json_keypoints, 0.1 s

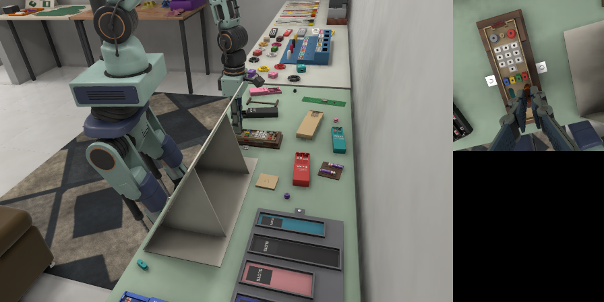R 373 -32 59, 1 0 -100, -17 -99 0, 9. Base. Camera 472 -951 588, -13 82 -56, 99 11 -6
{"arm": {"points": [372.1, -31.0, 178.9, 375.4, -17.1, 58.8, 370.4, -46.0, 58.9]}, "base": [0.0, 0.0, 0.000]}

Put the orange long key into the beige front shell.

{"arm": {"points": [372.5, -31.8, 176.9, 375.6, -19.0, 56.9, 370.9, -45.4, 56.9]}, "base": [0.0, 0.1, 0.000]}
